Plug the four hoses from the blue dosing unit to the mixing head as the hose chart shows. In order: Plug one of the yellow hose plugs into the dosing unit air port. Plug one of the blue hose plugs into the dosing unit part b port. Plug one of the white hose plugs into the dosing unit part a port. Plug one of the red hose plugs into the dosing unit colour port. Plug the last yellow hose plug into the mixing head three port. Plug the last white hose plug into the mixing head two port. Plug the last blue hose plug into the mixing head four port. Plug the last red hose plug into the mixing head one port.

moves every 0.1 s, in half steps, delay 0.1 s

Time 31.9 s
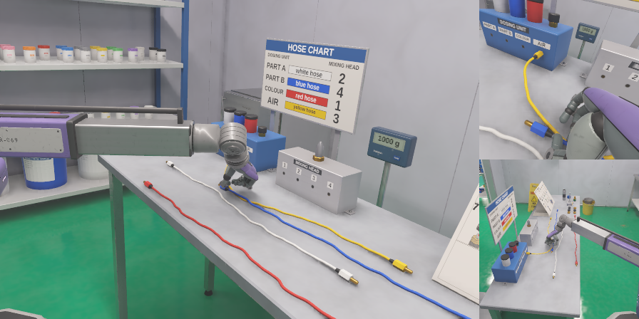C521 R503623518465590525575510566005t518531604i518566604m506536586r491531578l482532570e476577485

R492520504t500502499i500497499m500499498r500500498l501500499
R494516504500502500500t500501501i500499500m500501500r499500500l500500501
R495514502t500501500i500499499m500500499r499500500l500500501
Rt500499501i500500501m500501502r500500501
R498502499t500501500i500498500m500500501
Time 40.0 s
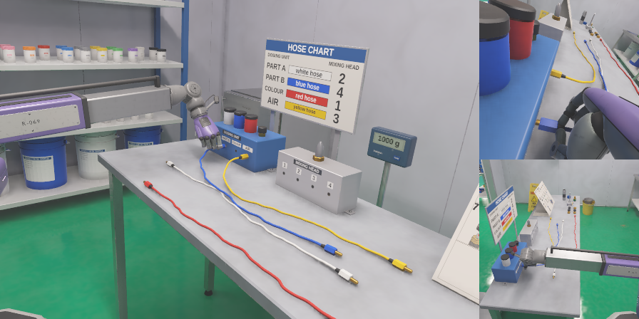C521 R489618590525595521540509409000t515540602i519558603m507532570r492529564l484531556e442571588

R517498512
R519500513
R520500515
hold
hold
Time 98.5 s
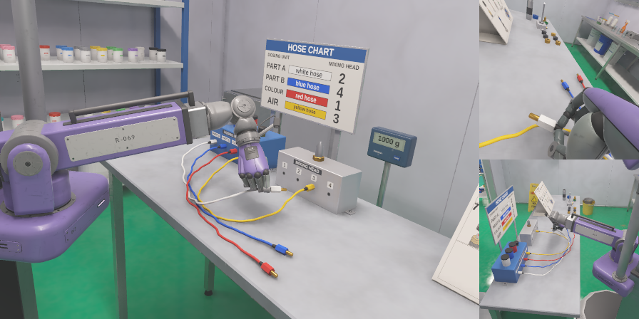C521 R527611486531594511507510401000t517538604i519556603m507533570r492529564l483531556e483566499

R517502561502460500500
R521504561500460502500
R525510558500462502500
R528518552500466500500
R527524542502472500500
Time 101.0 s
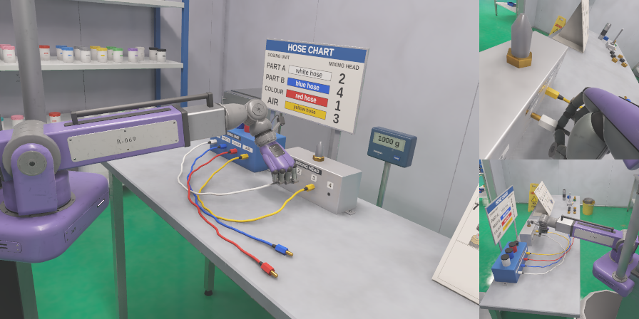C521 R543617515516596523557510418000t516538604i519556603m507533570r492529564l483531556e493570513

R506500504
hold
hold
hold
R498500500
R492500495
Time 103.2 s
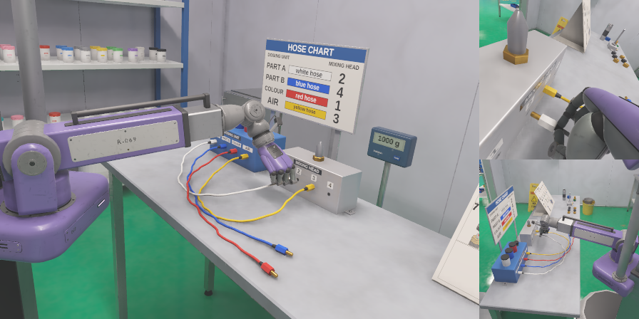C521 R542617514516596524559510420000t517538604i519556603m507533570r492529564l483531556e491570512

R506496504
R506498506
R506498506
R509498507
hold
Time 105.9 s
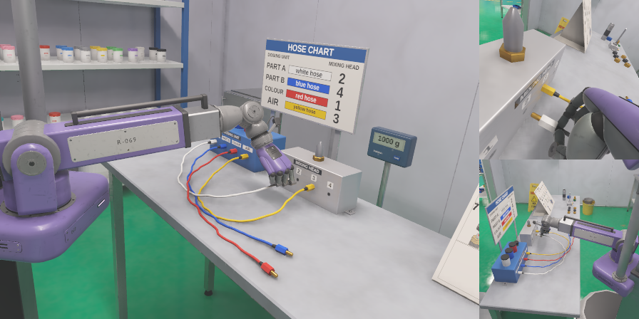C521 R541618513517595525560510421000t517538604i519556603m507533570r492529564l483531556e490571510

R508498505
R506496506
R506498506
R506498504
R506498504
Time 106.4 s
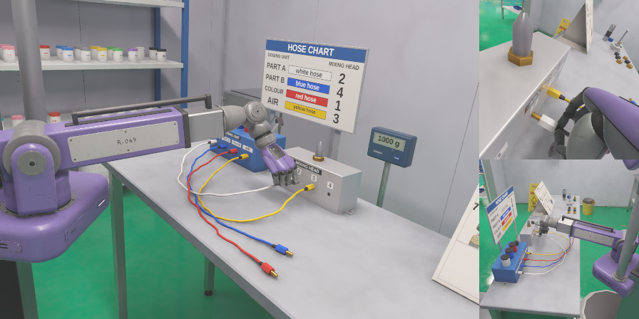C521 R543618515517595525560510421000t517538604i519556603m507533570r492529564l483531556e492571512

R506498504
R506498504
hold
hold
hold
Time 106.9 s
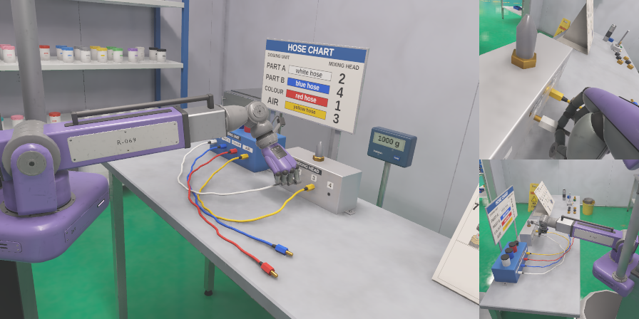C521 R545618516517595525560510421000t516538604i519556603m507533570r492529564l483531556e494571512

R504498506
R509498507
R513498511
R513500509
R513500511
R515500513
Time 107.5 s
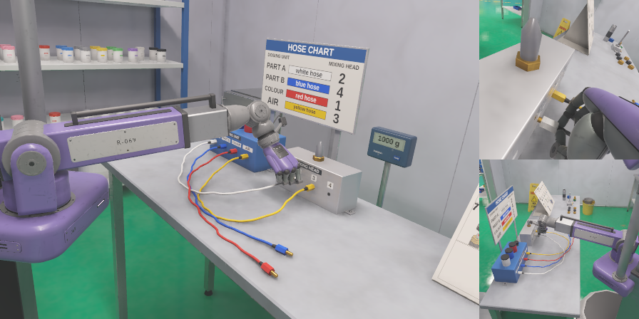C521 R546618516517595525560510421000t515538603i519557604m507533570r492529564l483531556e495571514

R519500517
R522500518
Rt505504498i501494497m500500502r500501500l501500503
Rm500500504r500501502l501500504
hold
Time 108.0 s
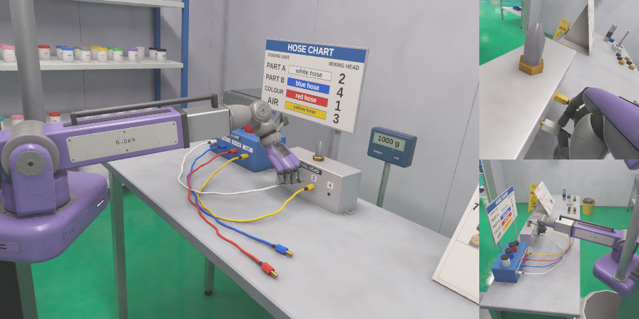C521 R548617518518595525560510420000t511538604i519558604m507533570r492529564l483531556e497571515

R507502508t508506497i502492496r499500500
R498502500
R489500493t508507496m500500498r500500497l501500500
R487500491
R487500493t503507496m500500497r500500496l500500499
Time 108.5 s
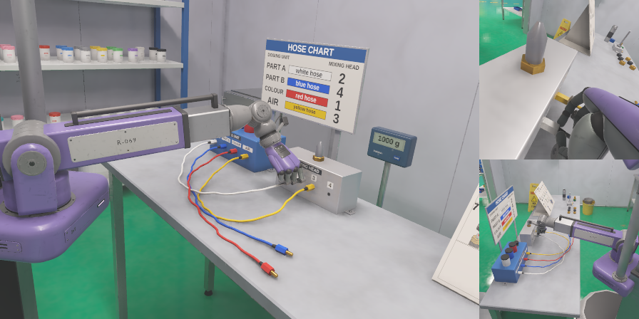C521 R547618517517595525560510421000t515538604i520557604m507533573r492530567l483531559e496571514

R492498495
Rt500503498i499496498
Rt500504498m500500501r500500499l501500501
Ri500496498m500500502l501500502
Rm500500503r500500501l501500503
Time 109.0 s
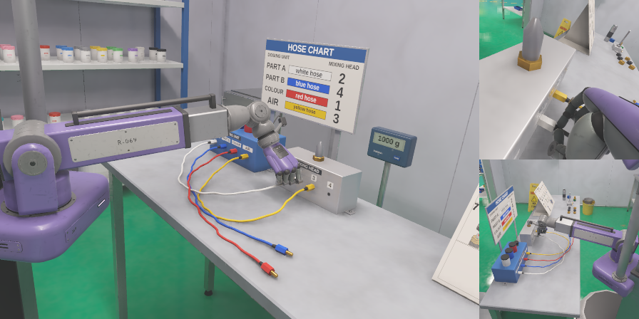C521 R546618517517595525560510421000t518538604i519555603m507532570r492529564l483531557e495571513

Rt500503498i501497498m500501503r499500502
Rt500498500i500503500m500500505r499500503
Rt499493500i498509502m499502510r499499507l500499507
Rt499492500i498511502m499503509r499502509l500500507
Rt499493500i498509502m499503508r500502508
Rt500496500i499504501m500502506r500502505l500501504
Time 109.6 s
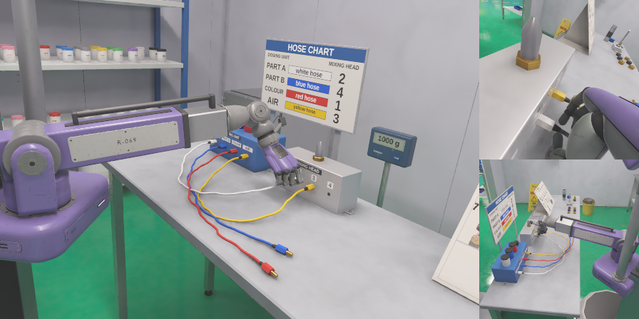C521 R545618517517595525560510421003t517532604i518564605m506535582r491530574l482530565e495571513

Rm500501503r500501503
Rm500501502l500502504
R498488496
R496470494l500501503
R489454487500504500500
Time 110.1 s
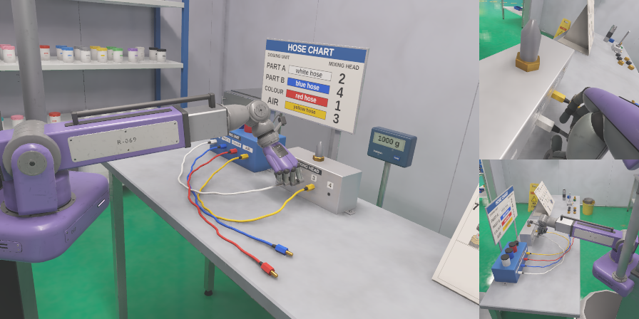C521 R545616516517595525560510421007t518529604i518566605m506536586r491532578l482532569e495570513

R482444475500510500500
R479450464502518500500
R480468451502528498500
R482488445502534498500
R483498443500538498500
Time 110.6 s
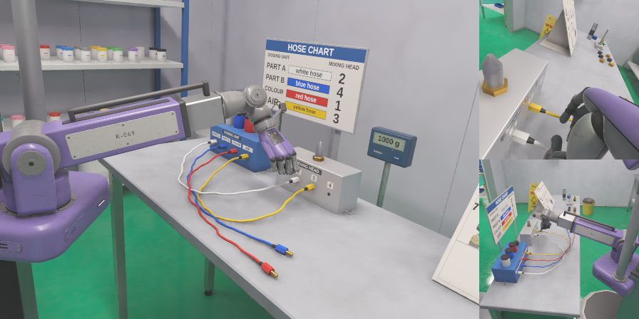C521 R541606508522595523547510413008t517529604i518566605m506536586r491532579l482532570e492561510

R484502445500538498500
R484502445500536496500
R482502445500536496500
R483502443500538498500
R484502445500538498500
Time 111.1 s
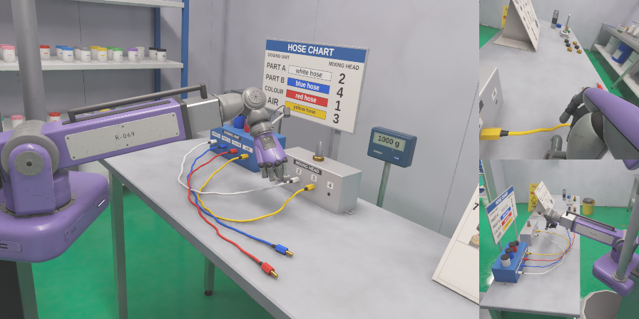C521 R537606493531594515516510402008t517529604i518566605m506537586r491532579l482532570e491562504

R484502445500538498500
R484502445500538498500
R484502445500536496500
R484504445498536496500
R483504443498538498500
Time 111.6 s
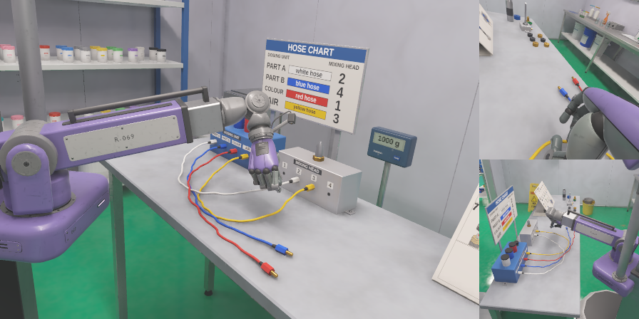C521 R533607479537593504483511402008t517529604i518566605m506537586r491532579l482532570e492563498

R483504443498538498500
R483506439500538498500
R483514435500536498500
R481522431498536498500
R478530429498534498500
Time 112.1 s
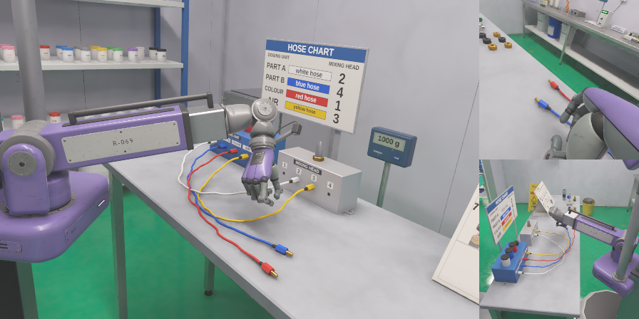C521 R529610463538592491452511413008t517529604i518566605m506537586r491532579l482532570e496565489

R481536431498528498500
R483538441498522498500
R486534455498514498500
R490524471498508500500
hold
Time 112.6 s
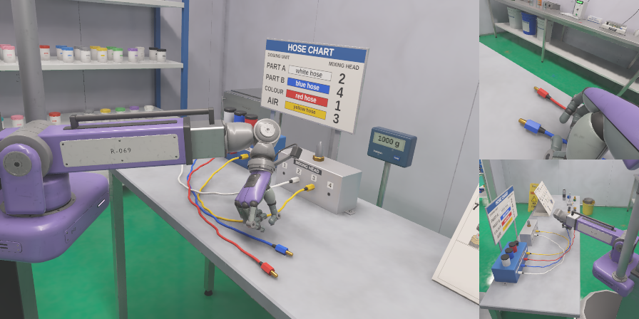C521 R525619448537591482436511424008t517529604i518566605m506537586r491532579l482532570e497573478

hold
R500498500
hold
R500500498
R509508493
R519518490502498498500
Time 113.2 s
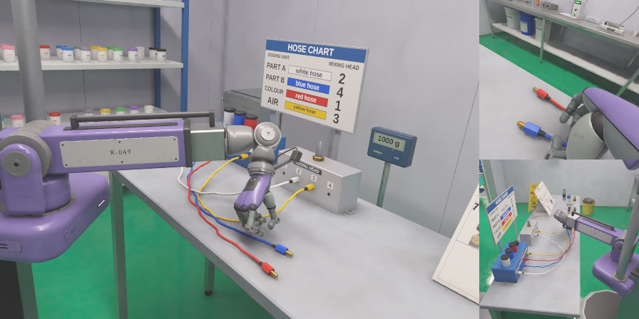C521 R525620447536591481435510425008t517529604i518566605m506537586r491532579l482532570e497575477

R521526490
R517526491
R511522491500498500500
R506516494
R502514496
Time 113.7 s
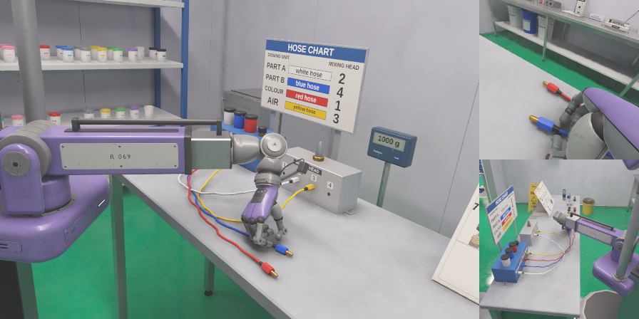C521 R530627445537591482436511424008t517529604i518566605m506537586r491532579l482532570e501580475

R502514496
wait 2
Rt500502500i500499501
Rt500505500i500496500
hold
R500502500t500504500i501496500
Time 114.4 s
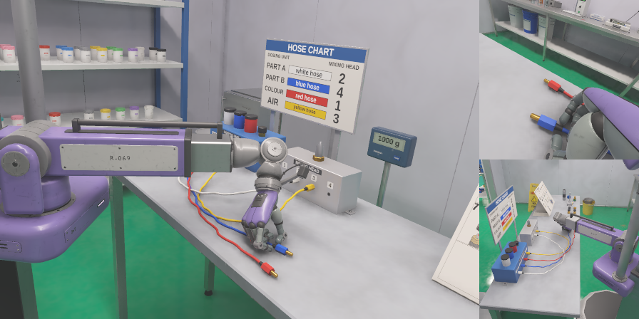C521 R530629445537591482436511424005t518531604i518564604m506537586r491532579l482532570e502582475

Ri501496500
Rt500502500i501496500
Rt500502500i500496500
Rt500503500i500496499
Rt500504500i500499500
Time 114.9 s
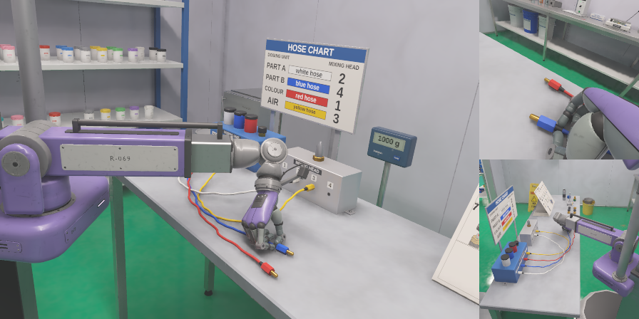C521 R530629445537591482436511424000t517536604i519557604m506537587r491532579l482532570e502582475

Rt500501499i500498499r500499499
Rt501504497i501495497m500499497r500499496l500500498
Rt501506495i502492495m500498496l501499496
Rt501507496m500498496r500499496l502499496
Rm500498496r500499496l502499496
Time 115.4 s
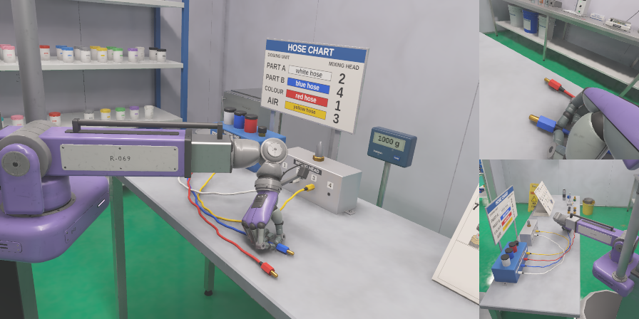C521 R530629445537591482436511424000t518537604i520556603m506536584r491531577l482532568e502582475

Rm500498496r500499496l501499496
Rm501499496r500499496l501499496
Rm501499496r500499496l501499496
Rm501499496r500499496l501500496
R500494498m500499496r500499496
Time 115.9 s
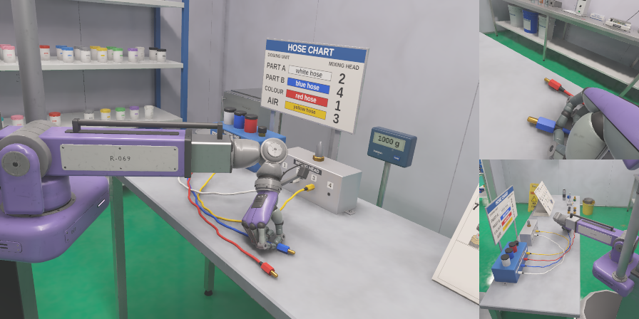C521 R530629445537591482436511424000t518538604i521555603m507533579r492529572l484530562e502582475

R500486500502496500500m500499496r500499496
R500476500502494500500m500499496r500499496l500500498
R500468502500492500500
R502458506500490500500t500504498i499495497m500500497r500500496l500501499
R507446511500482500500t500502498i499496498m500501499r500501498l500501501
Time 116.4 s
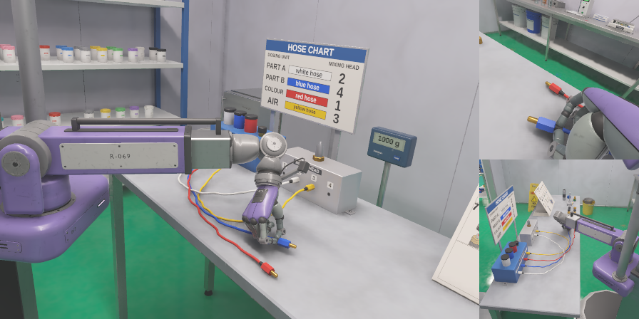C521 R530625445537591484439511421000t518538604i521555603m507532573r492528567l484530557e501578475

R512446519500474500500m500501502l500501503
R516454529500468502500m500501503r500501501l500500504
R519468537502466502500t500503498
R521480540502464500500
R523488542500462500500r500500499
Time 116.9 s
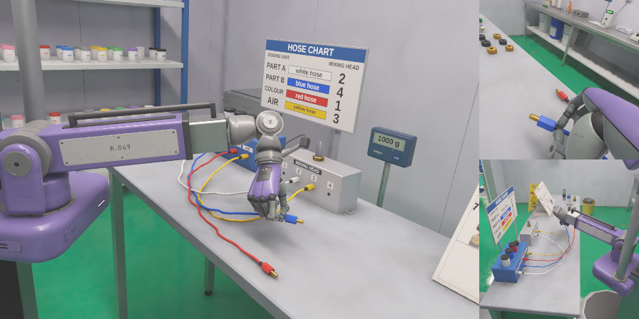C521 R534613452539592494459511410000t518538604i519556604m507533574r492529567l483531559e498569478

R523492542500462502500i501495497r500500498
R526496544500462502500i501496497m500500501r500500499
R526498544502462500500i501495497
R524498544502462500500
R524496544500462502500
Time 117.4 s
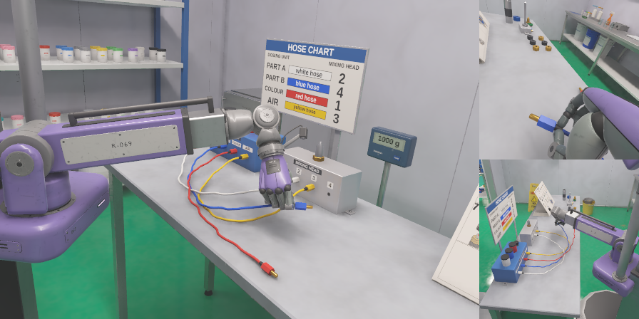C521 R541612464537593507491511401000t517538604i519556604m507533575r492529568l483531560e497567484

R526496544500462502500t501504498i501494497m500500499r499500497l501500500
R526498544500462500500t501505497m500500497l501500499
R528502544500462500500t501506497i502493496m500500496r500500496l501500498
R530506546500462502500t501507496
R534512544500464502500r500500497
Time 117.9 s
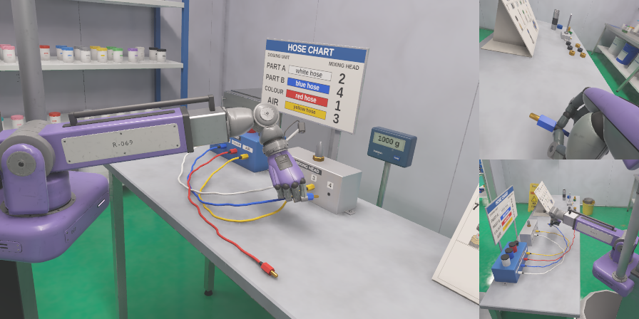C521 R548612477531593518525510404000t518537604i519556604m507533572r492529566l483531558e497567488

R533518540502468500500i500493495m500500499
R531522532502476500500
R526522524500484500500
R517518515500490500500
Rt500506497i501494497m500500499
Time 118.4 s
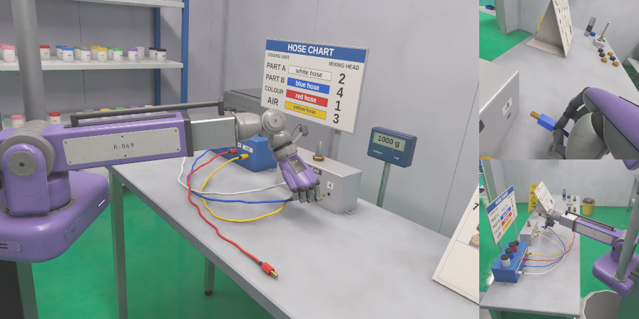C521 R556617487525594525548510413000t518537604i519555603m507533570r492529565l483531557e503571491

R500500498t500504498i501496498m500499500
Rt500503498m500500503r499501500l500500502
R500498498m500500504r499501501l500500503
R500498498502498500500m499501504r499501502l501500504
R500498500502492500500m499501503
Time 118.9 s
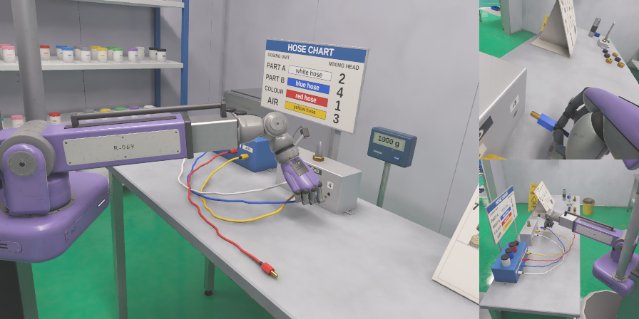C521 R557618488524594525550511414000t518537604i520556604m507533572r492529566l483531558e504572491

R502498500500484500500
R504498500500480498500
R504498500500480498500
R504498500502480498500
R504498500502480500500
